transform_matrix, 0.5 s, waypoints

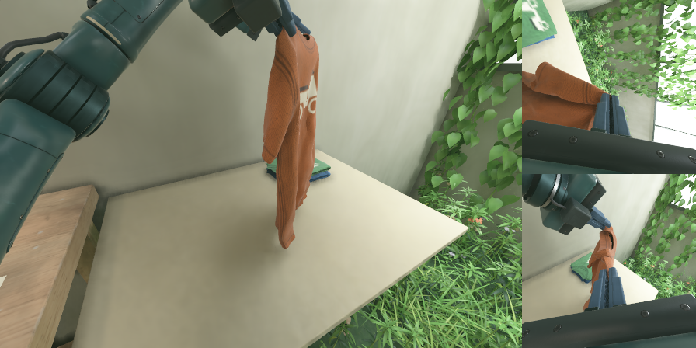R 440 57 437, 89 -26 -36, -9 -90 43, 3. L 598 40 443, 38 -78 -50, -7 -57 82, 3. Base. Head 12 30. Camera 118 19 400, 85 18 -50, 21 -98 0
right matrix: 0.440 -0.090 0.893 0.440 0.347 -0.901 -0.262 0.057 0.828 0.425 -0.365 0.437; gripper: 0.003
left matrix: 0.923 -0.072 0.379 0.598 0.274 -0.567 -0.777 0.040 0.271 0.821 -0.503 0.443; gripper: 0.003
base: 0.000 0.000 0.000
head: 0.210 0.524

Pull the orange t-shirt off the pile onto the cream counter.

right matrix: 0.440 -0.091 0.894 0.440 0.346 -0.901 -0.262 0.057 0.829 0.424 -0.365 0.437; gripper: 0.001
left matrix: 0.922 -0.073 0.379 0.598 0.274 -0.567 -0.777 0.040 0.272 0.821 -0.503 0.443; gripper: 0.001
base: 0.000 0.000 0.114
head: 0.193 0.523
